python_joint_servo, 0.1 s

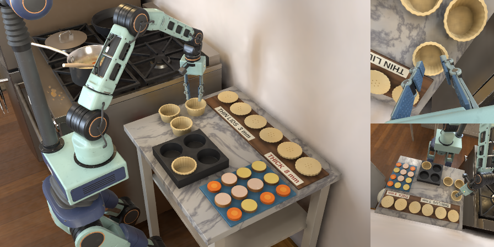R joints -15 37 1 90 -1 53 -24, 552 150 888, 0 0 -100, -65 76 0, 40. Torso joints 307. Base. Camera -293 -1140 1941, 41 67 -62, 83 -55 -4
arm.servo_j([-0.270, 0.641, 0.013, 1.573, -0.010, 0.927, -0.420])
arm.gripper.move(0.040)
torso.move(0.307)
base.move(0.000, 0.000, 0.000)

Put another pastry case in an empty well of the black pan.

arm.servo_j([-0.264, 0.666, 0.013, 1.576, -0.010, 0.898, -0.426])
